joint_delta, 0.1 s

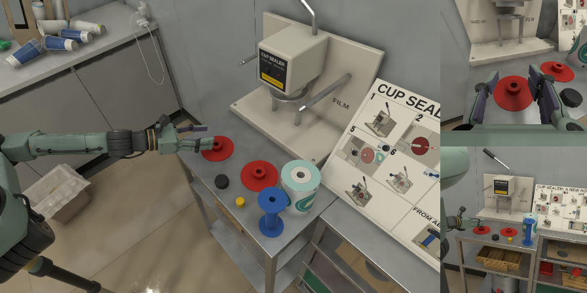R joints -102 86 100 139 -29 -24 125, 713 96 877, 90 -30 -31, -31 -95 0, 58. Torso joints 596. Base. Camera 499 -416 1446, 30 59 -75, 81 -58 -13

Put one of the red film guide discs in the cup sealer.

R504492505496507498501500
